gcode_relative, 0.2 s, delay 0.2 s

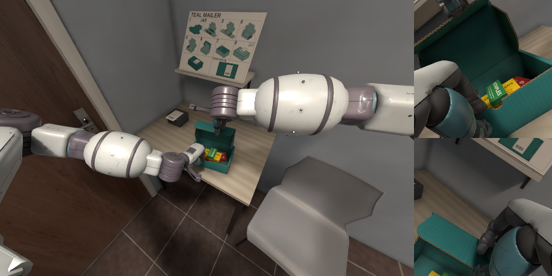R 686 121 1018, 10 9 -99, 99 0 10, 19, tips 21 38 153, 30 77 154, 6 78 154. L 616 192 841, 33 -3 -94, -94 9 -33, 0, tips 21 -48 153, 29 -65 155, 5 -66 153. Base. Head 18 44. Camera 202 25 1426, 69 22 -69, 30 -95 0

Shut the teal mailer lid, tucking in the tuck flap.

T1 G91 G1 X1.9 Y0.1 Z-4.2 A0.0 B-1.7 C-0.1 S18.4
